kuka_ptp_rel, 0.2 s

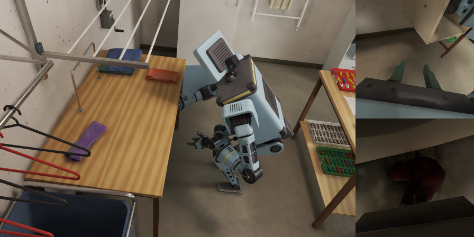R joints 72 13 -42 70 -1 -50 -46, 718 -156 453, 73 0 -69, 69 -1 72, 9. L joints 12 33 -26 139 5 -43 8, 372 128 531, 67 -46 -58, -58 -82 -2, 46. Torso joints 171. Base. Camera 400 1460 1994, 5 -73 -69, -99 -12 6

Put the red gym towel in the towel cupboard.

R: PTP_REL {A1 -0.13, A2 0.78, A3 0.33, A4 -0.23, A5 0.93, A6 0.78, A7 -0.32}
R: GRIP(5.0)
